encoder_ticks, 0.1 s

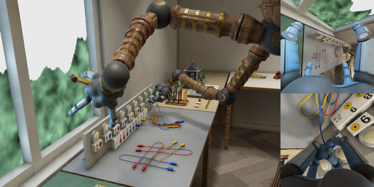R joints 15 23 14 83 15 -70 -31, 822 -507 111, 64 0 -77, 77 1 64, 0, tips 0 18 154, 10 0 173, 0 -23 110, -10 0 173. L joints -5 103 112 104 -61 -114 57, 704 454 439, 61 -61 -51, 56 -13 82, 195, tips 0 110 179, 110 0 179, 0 -110 179, -110 0 179. Torso joints 423. Base. Camera 186 1275 747, 37 -88 -29, -93 -38 -3
2222,2306,2212,2993,2215,1250,1690,0,0,18,154,10,0,173,0,-23,110,-10,0,173,1994,3220,3317,3235,1352,753,2700,195,0,110,179,110,0,179,0,-110,179,-110,0,179,423,0,0,2048

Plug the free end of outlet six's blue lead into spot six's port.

2219,2318,2210,2976,2205,1261,1696,0,0,22,149,-7,0,161,0,-26,114,7,-1,161,1994,3220,3317,3234,1352,754,2701,195,0,110,179,110,0,179,0,-110,179,-110,0,179,423,0,0,2048
